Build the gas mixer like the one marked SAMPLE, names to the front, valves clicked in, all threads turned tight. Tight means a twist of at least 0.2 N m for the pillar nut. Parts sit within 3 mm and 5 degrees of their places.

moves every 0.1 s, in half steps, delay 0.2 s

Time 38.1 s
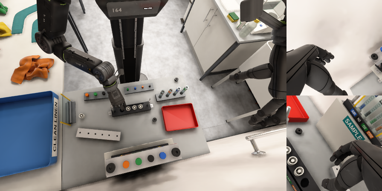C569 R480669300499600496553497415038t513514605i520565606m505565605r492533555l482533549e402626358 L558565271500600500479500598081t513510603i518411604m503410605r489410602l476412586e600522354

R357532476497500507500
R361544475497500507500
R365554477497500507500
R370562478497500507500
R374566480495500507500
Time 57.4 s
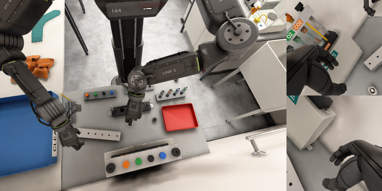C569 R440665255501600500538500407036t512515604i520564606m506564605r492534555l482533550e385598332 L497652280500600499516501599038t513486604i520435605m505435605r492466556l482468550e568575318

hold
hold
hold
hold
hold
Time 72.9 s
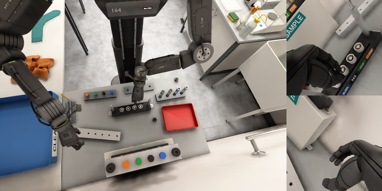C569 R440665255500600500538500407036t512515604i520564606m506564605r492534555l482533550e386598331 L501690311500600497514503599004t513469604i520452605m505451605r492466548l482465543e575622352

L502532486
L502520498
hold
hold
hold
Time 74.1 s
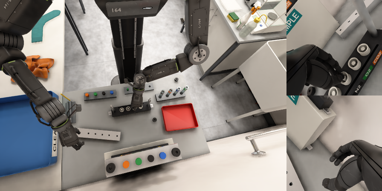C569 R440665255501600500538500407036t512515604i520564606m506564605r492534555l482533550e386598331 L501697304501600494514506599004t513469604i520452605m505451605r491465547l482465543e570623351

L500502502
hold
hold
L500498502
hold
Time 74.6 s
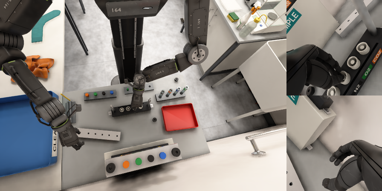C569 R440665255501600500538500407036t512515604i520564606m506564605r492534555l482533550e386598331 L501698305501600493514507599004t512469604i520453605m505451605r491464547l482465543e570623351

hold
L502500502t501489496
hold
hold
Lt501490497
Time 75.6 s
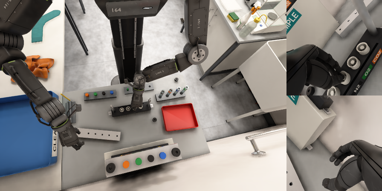C569 R440665255501600500538500407036t512515604i520564606m506564605r492534555l482533550e386598331 L501698304501600493514507599006t512470604i520452605m505451605r491464547l482465543e570623351

Lt500504500i500496500m500496500
Lt500506500i500494500m500495500r500500503l500500502
Lr500501503l500501503
Lm500498500r500502506l500502505
L500498502r500500503l500501503
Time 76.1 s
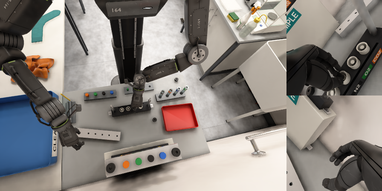C569 R440665255501600500538500407036t512515604i520564606m506564605r492534555l482533550e386598331 L501698304501600493514507599015t512474605i520447605m505446605r491464547l482465543e570623351

L500486502r500500503l500500503
L501470504
L507454519r500500502l501500502
L516444540
L526452569502500500500r500500501
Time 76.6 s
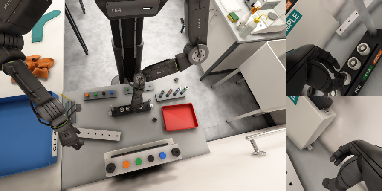C569 R440665255501600500538500407036t512515604i520564606m506564605r492534555l482533550e386598331 L501696305501600493514507599020t512477604i520444605m505444605r491465553l481467549e571623351

L536470596e556494539
L541488615504500501500r500501501e556498551
L544496623e555500559
L543498621e551500563
L541500615502500502500e545498562
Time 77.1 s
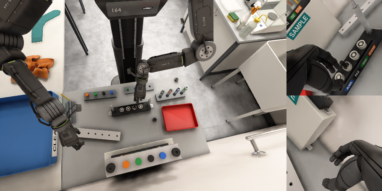C569 R440665255501600500538500407036t512515604i520564606m506564605r492534555l482533550e386598331 L506688318501600494514506599020t512477604i520444605m505444605r491466555l482467550e580622357

L534512598
L527528577502500500500
L517538550502500500500
L510542527
L504532512
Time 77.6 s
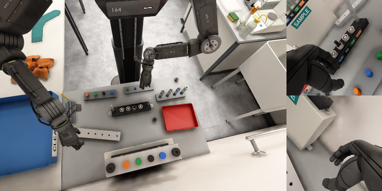C569 R440665255501600500538500407036t512515604i520564606m506564605r492534555l482533550e386598331 L513690339499600495513505599020t512477604i520444605m505444605r492466555l482467550e588622369

hold
hold
hold
hold
L502514502t501499500i500501500m500501500
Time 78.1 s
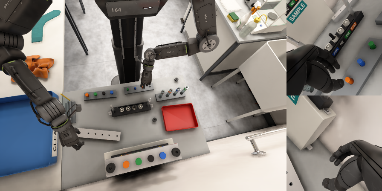C569 R440665255501600500538500407036t512515604i520564606m506564605r492534555l482533550e386598331 L514696342500600496514504599020t512477604i520444605m505444605r492466555l482467550e588623371

L501530504
L501544504e484510498
L501550506502498500500e482512499
L501544504e484510498
L501534504e488508500
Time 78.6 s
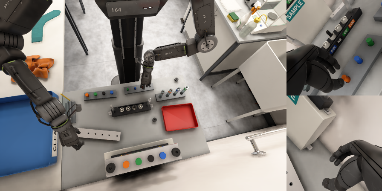C569 R440665255500600500538500407036t512515604i520564606m506564605r492534555l482533550e386598331 L514700342500600496513504599019t513476604i520445605m505445605r492466555l482467550e586624372

L502520502
hold
hold
hold
hold
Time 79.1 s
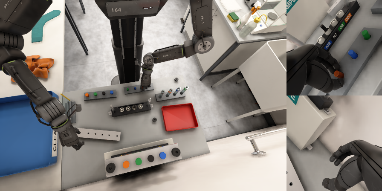C569 R440665255500600500538500407036t512515604i520564606m506564605r492534555l482533550e386598331 L514706343500600497513503599018t513476604i520445605m505445605r492466555l482467550e584626371

Lt500495500i500505500m500505500
hold
Lt500495500i500505500m500505500
Lt500495500i500505500m500505500
Li500505500m500505500
Lt499500500i500501500m500506500
Lt500495499i499502499m500502499
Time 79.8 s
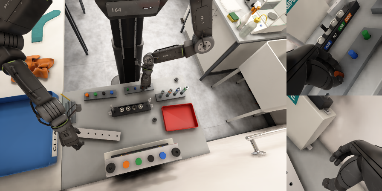C569 R440665255501600500538500407036t512515604i520564606m506564605r492534555l482533550e386598331 L514706343500600497513503599008t513471605i520451606m505451606r492466555l482467550e584626371

Lt501490497i499504498m500502498r500500498l500500499
Lt501489496i499505498l500500498
Lm500503498r500500497
L500490502t501492497m500504498l501500498
L500472502r500500498l501499498
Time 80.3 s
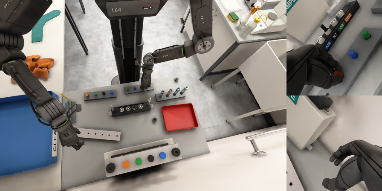C569 R440665255501600500538500407036t512515604i520564606m506564605r492534555l482533550e386598331 L514706343500600497513503599005t513469605i520451606m505452606r492466554l482467549e584626371

L493452491r500500498
L480440475t501491497r500500498l500500498
L460442449i499506498r500500498l500500498e486494460
L443454425t502491497r500500498e462500443
L428466407i498506498r500499498l500500498e444504431
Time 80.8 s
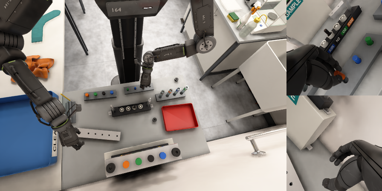C569 R440665255500600500538500407036t512515604i520564606m506564605r492534555l482533550e386598331 L513700341500600497513503599005t513469604i520452605m505453605r492466551l482466546e585625371

L421474398m500505498l500499498e432506431
L418476394t502490497r500499499e426504432
L418476394498502502500t502489496i499507497r500499499e422498432
L421476396m499505497
L425476402
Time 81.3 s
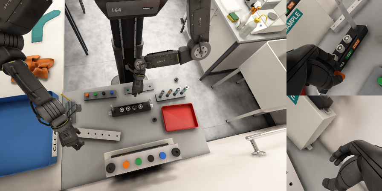C569 R440666255501600500538500407036t512515604i520564606m506564605r492534555l482533550e386598331 L500693323500600497513503599005t513469604i520451606m506453605r492465548l482465543e574625358

L433486413i498507498r500499499
L445504429
L460522449
L478534471
L490532489i498508497m500503499
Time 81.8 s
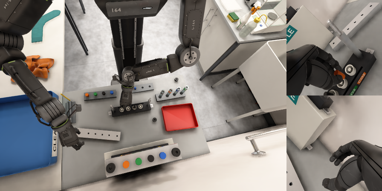C569 R440665255500600500538500407036t512515604i520564606m506564605r492534555l482533550e386598331 L485690304499600497514503599004t513469604i521451606m505454604r492464547l482465543e559624348

hold
hold
hold
hold
L502500502
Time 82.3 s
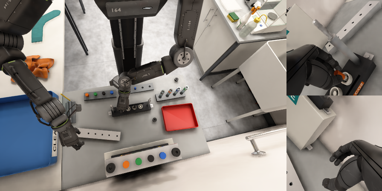C569 R440665255500600500538500407036t512515604i520564606m506564605r492534555l482533550e386598331 L482695300499600497514504599004t513469604i520451606m505454605r492464547l482465543e553625347

L502504502497500505500e504498497
L505508503493500507500
L505510503493500507500
L505512503
hold
hold
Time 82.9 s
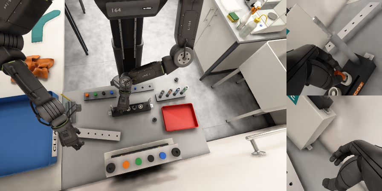C569 R440665255501600500538500407036t512515604i520564606m506564605r492534555l482533550e386598331 L482697300496600494513507599004t513469604i520451606m505454605r492464547l482465543e554625348

Lt500490497
hold
hold
Rt500505500i500493500m500495500 Lt501495498i499504498m500502499
Lt501500500i500499500m500501500
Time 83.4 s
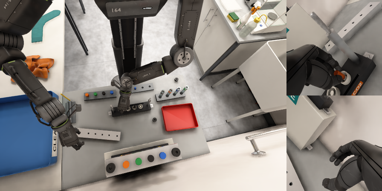C569 R440665255501600500538500407036t512515604i520564606m506564605r492534555l482533550e386598331 L482698300496600493513507599004t512469604i520452605m505454605r492464547l482465543e554626348

Rt500505500m500495500 Lt501501500m500499500
Rt501501500i500497499m500499500 Lt500501500i500498500m500498500
Rt501507499i499496499m500497499r500500499l501500499 Lt500502500i500498500m500497500
Rt500501500i500499500m500499500r500500501l501500500 Lt500503500i500497500m500497500
Rt500507498i500497499m500496499r500500499 Lt500506500i500495500m500493500r500500502l500500502
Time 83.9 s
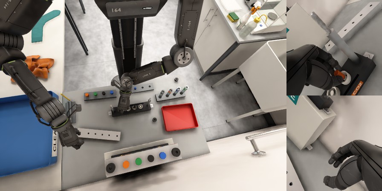C569 R440665255501600500538500407025t512520605i520557606m506558605r492534555l482533550e386598331 L482698300496600493513507599007t513471604i520450606m505453605r492464547l482465543e554626348

Rt500499500i500502500m500500501r500500501 Lt500504500r500501503l500501503
Ri500502500 Lt500503500r500502506l500502505
hold
R508498511 L500488502m501499500r500500503l500500503
R518496526 L502468502r500500502l501500501
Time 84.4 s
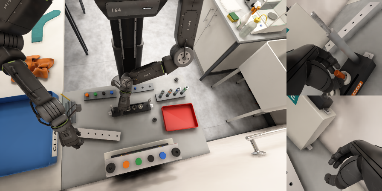C569 R440665255501600500538500407020t513524604i520556605m506557605r492534555l482533550e386598331 L482698300496600493513507599019t513476604i520444605m505445605r492465550l482466546e554626348

R535496550500498500500 L518448499500498500500l501500501
R553494573500496500500 L546434494500496500500r500500502l500500501
R568494593498494500500 L579434487502494500500l500500501e581470486
R578494606498494500500 L608442481502492500500r500500501l500500501e598462490
R583494615498494500500 L628452476504492497500
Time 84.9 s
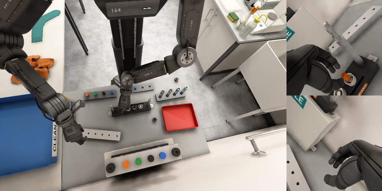C569 R444665261500600500538500408022t513522604i520556605m506557606r492534556l482533550e385599333 L484691300496600493513507599020t513477604i520444606m506444605r492466554l482467549e558624347

R585498617500494498500 L638458474504492497500
R586500619500494498500 L639460472504492497500
R586506619500492498500 L639460472504492497500e601444516
R586510619 L639460472504492497500e598440518
R586514619500494500500 L642460474504492497500e592436521
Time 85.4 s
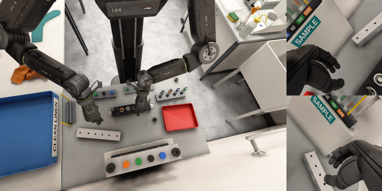C569 R461665282501600498542498409022t513522604i520556605m506557606r492534556l482533550e385604340 L508681295497600495507505600020t513477604i520444606m506444605r492466555l482467550e579616348

R585518617500494500500 L642460474504492497500e585436526
R583524615500492500500 L642460474504492497500e579434531
R583530615 L638462474502492500500e571436532
R581536616498492498500 L635462473502492500500
R581540614 L626464474502492498500
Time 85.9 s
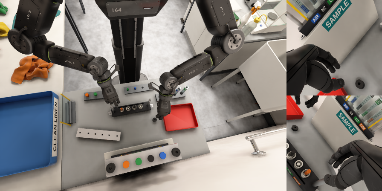C569 R477668306501600498546498411022t513522604i520556605m506557606r492534556l482533550e393617347 L537674289499600498502502600020t513477604i520444606m506444605r492466555l482467550e598604353

R579542614500494498500e565554557 L612466478504492497500
R576552606500494498500e564546553 L593472483
R568564597500492500500 L573478488502496500500
R556576579 L549486491
R538584557500494500500 L528492496
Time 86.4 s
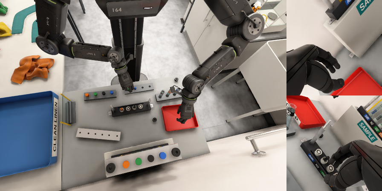C569 R494676328501600497550497413022t513522604i520556605m506557606r492534556l482533550e406629359 L561667284500600500497500600020t513477604i520444606m506444605r492466555l482467550e608593358

R521580535500496498500
R509570519500496498500
R501550508
hold
hold
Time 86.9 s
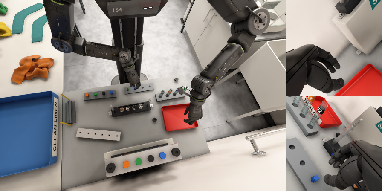C569 R502692339502600497553497415022t513522604i520556605m506557606r492534556l482533550e414633366 L568665283499600500496500600020t513477604i520444606m506444605r492466555l482467550e610590360

hold
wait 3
R496500501 L496498501
hold
R496500501
L496498503
